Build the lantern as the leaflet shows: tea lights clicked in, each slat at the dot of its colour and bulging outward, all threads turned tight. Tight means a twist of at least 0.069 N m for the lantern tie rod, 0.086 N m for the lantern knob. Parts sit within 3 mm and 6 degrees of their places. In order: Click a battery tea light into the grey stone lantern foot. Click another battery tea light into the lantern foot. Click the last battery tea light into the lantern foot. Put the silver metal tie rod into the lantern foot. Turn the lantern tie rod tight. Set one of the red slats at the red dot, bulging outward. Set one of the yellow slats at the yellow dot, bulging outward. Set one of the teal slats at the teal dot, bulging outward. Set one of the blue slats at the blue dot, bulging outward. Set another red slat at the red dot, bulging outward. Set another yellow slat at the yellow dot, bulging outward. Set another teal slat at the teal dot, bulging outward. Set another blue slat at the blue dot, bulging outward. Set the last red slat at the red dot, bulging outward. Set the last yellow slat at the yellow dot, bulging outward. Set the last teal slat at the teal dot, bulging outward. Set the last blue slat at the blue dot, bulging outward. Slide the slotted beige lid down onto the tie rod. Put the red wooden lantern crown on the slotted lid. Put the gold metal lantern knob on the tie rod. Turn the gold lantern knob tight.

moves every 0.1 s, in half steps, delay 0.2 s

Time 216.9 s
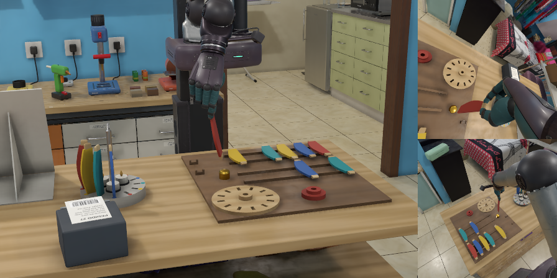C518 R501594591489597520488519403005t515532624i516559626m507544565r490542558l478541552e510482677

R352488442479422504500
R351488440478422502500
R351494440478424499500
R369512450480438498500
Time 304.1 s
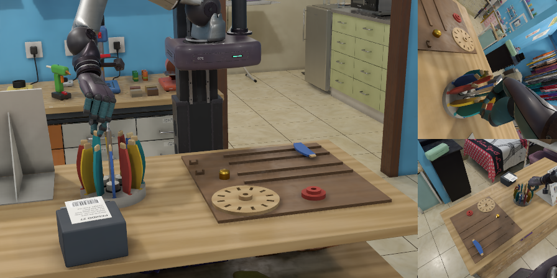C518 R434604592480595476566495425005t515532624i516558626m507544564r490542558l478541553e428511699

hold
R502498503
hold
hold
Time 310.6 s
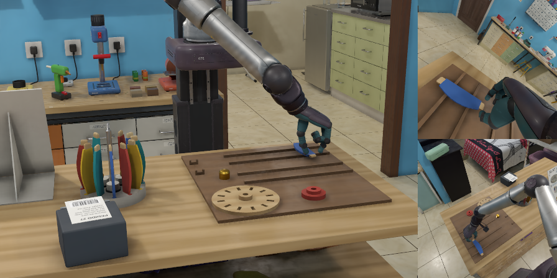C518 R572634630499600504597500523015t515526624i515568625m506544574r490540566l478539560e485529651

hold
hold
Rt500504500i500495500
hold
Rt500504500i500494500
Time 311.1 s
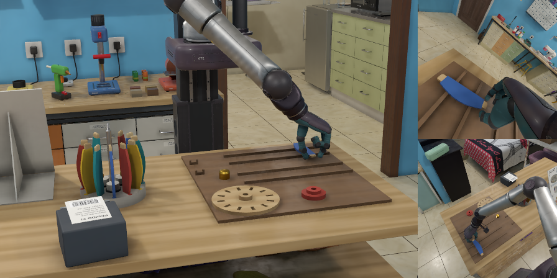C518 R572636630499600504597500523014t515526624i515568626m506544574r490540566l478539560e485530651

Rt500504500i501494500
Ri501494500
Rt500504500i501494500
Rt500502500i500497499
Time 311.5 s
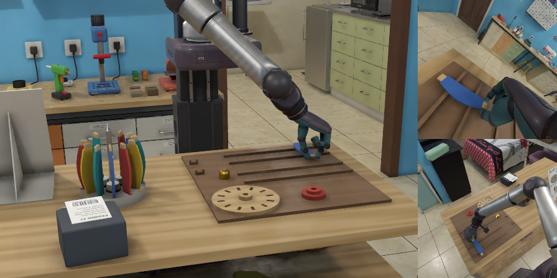C518 R572636630499600504597500523006t515531624i516560626m506544574r490540566l478539560e485529651

Rt500502499m500500498r500500498l501501499
R499490503l501501498
R499476503t500503499m500500497r500500497
R499446503l500500498
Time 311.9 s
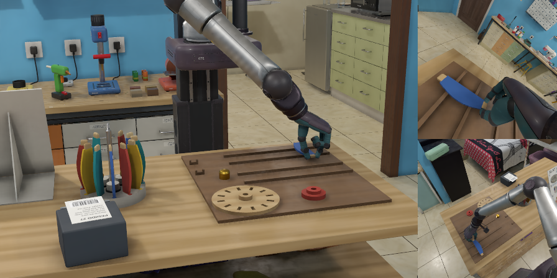C518 R572636630499600504597500523006t515531625i516559626m506544573r490540565l479539559e485529651

R498414501
R498382501
R498356501
R499352503
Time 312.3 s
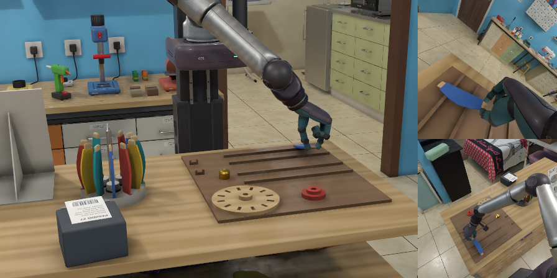C518 R572625630499600504597500523006t515531624i516559626m506544571r490540563l479540557e484521654

R499364503
R500398504
R499438503
hold
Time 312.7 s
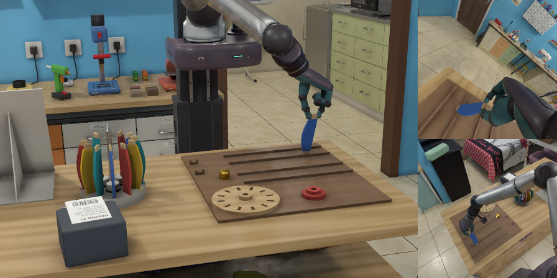C518 R572603630499600503597500523005t515531624i516559626m506544571r490540563l479540557e482507660

R498490501
hold
hold
R470486493499502498500t501504499i501496499m500499499r500501499
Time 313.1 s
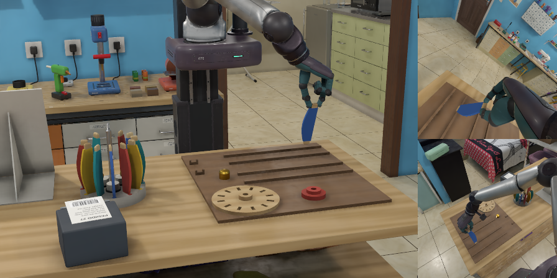C518 R572600630499600504597500523005t515531624i516559626m506544571r490540563l479540557e482505661

R435474484497506499500t501507498i501494498m500500497r500501498l500501498
R392462471494512499500i501493498r500500497
R363458463492514498500t500507498i501493498m500500497r500500497l500501498
R347456460490516499500m500500497l500501498
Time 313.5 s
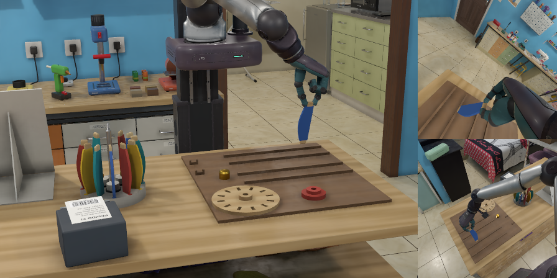C518 R564597628499600503598500520005t515532624i516559625m506544569r490541561l478540555e476503664

R340456457490518499500m500500497r500501498l500501498
R338456458490518499500
R338456458490518499500
R338456458488518500500t501507498m500500499r499501499
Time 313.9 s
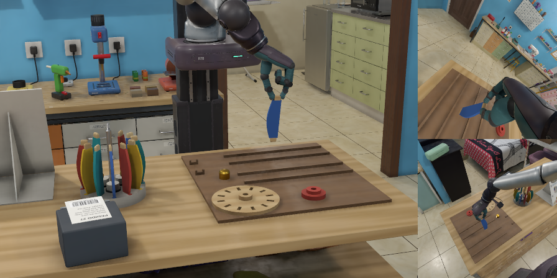C518 R540590620500600497599500511004t515532624i516559626m506544566r490541558l478541553e460498674

R337458456488518500500
R337456456488518500500
R339456455491518501500
R340456457491518501500
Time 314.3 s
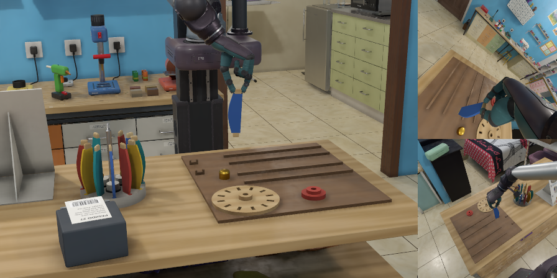C518 R514583612500600490600500501004t515532624i516559626m506544565r490542558l478542553e449496685

R340458457489518502500
R338458458489518502500
R338458458489518502500e463518531
R340456457489518502500e466522521
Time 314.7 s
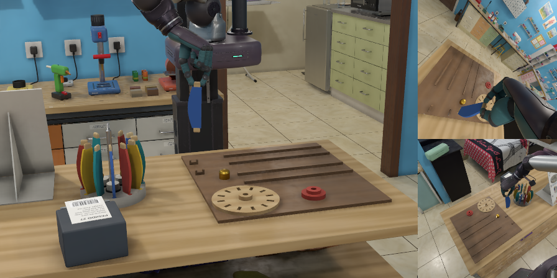C518 R489576604499599485600500491004t515532624i516559626m506544565r490542558l478542553e442497692

R340456457489518502500e471526514
R340456457490518504500e478528502
R340458457490518504500
R340462457490518504500
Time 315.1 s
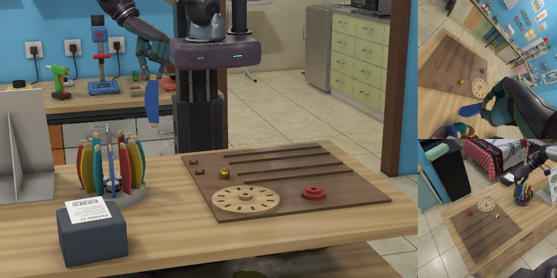C518 R463570596497598480598499481004t515532624i516559626m506544565r490542558l478542553e436501695

R344476459489518505500
R361518463490516504500
R386568470490514504500
R426618480
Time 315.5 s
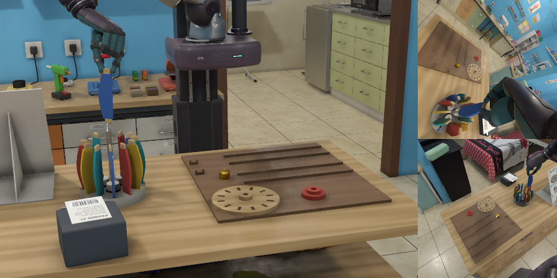C518 R438566589493597475596499472004t515532624i516559626m506544565r490542558l478542553e434508692

R460644490
R487644499
R498626501
R502582503
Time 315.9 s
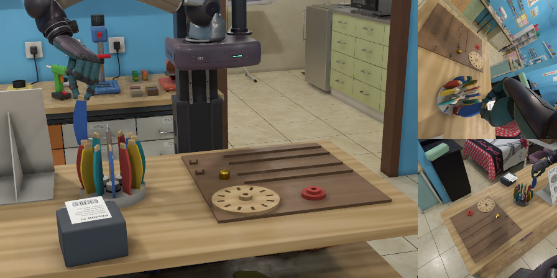C518 R428583586492596473595499468004t515532624i516559626m506544565r490542558l478542553e431517688

R502544503
R502514503
hold
hold
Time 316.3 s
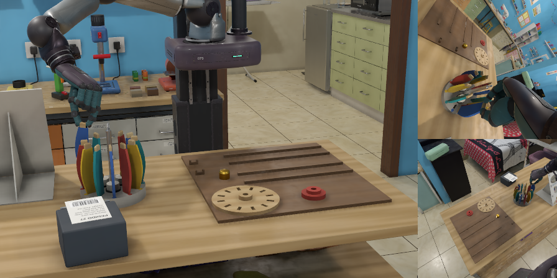C518 R428597585491596473595500468004t515532624i516559626m506544565r490542558l478542553e429525687

hold
hold
R504496502
R505496504
Rt502507499
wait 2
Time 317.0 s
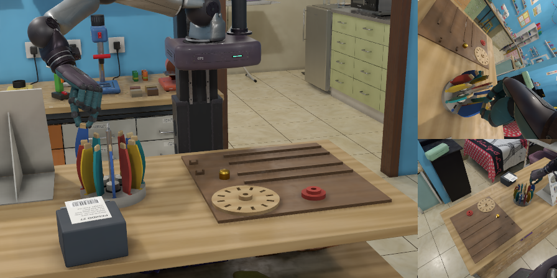C518 R428597586491596473595500468004t515532624i516559626m506544565r490542558l478542553e429525687

hold
R505514504503498498500
R509526504505496497500
R509528504505496497500
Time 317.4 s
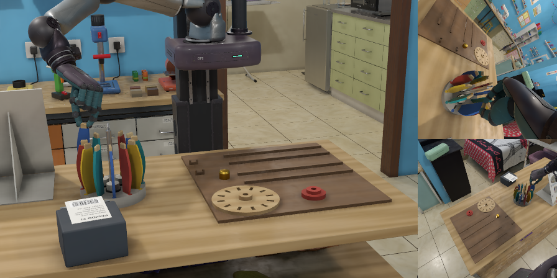C518 R429597586491596473595500468004t516532625i516559626m506544565r490542558l478542553e429525687

hold
hold
hold
hold
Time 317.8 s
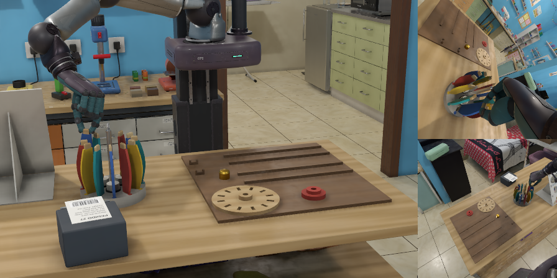C518 R430601586493597475595499470004t516532625i516559626m506544565r490542558l478542553e430527686

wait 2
R502500503503498501500
R501502502503496501500
R501506502
R501508502
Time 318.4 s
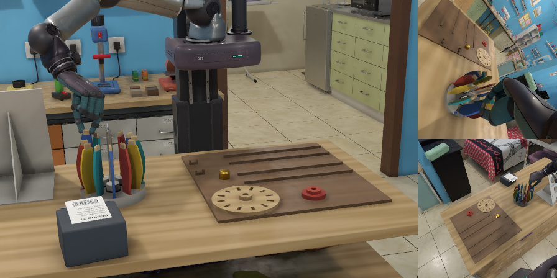C518 R430601586493597475595499470004t516532625i516559626m506544565r490542558l478542553e430527685

R502510503
R504512502
R504512502
R503514501t500507498
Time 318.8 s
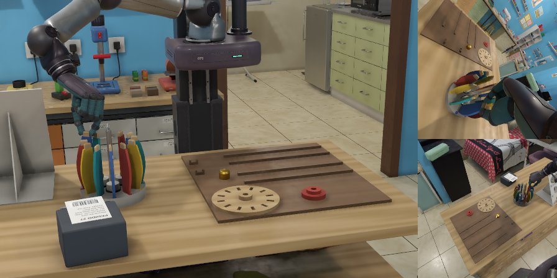C518 R430602586493597476596499471004t516532625i516559626m506544565r490542558l478542553e430529684

R501514502
R501512502
hold
hold
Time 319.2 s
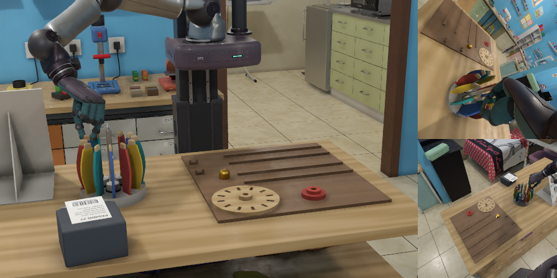C518 R430605586493597476596499471004t516532624i516559626m506544565r490542558l478542553e430530684

R501498502
R502498503
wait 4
Rt500506498i500494498
Rt500502499i500498499
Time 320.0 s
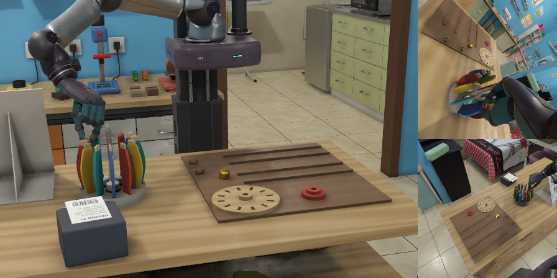C518 R430605586493597476596499471004t516532624i516559626m506544565r490542558l478542553e430530684

Rt500499500i500501500
Rt500497500i500503500
Rt500496500i500505500
Rt500486500i500515500m500499503r500499502l500500502
Ri499515500m500498504r501498504l500500503
Rm500500507r500498506l501498505
Rm500500506r500499505l501499502
